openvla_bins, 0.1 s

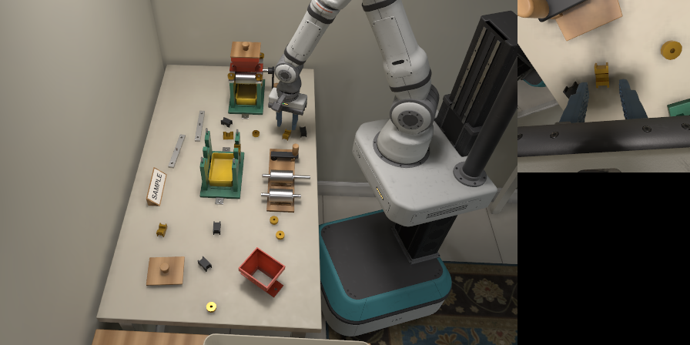R 90 -156 1532, 2 64 77, -94 -25 23, 38. Base. Camera 1142, -1 -63 -77

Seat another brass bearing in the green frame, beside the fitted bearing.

128 129 129 128 128 128 89 128 128 128
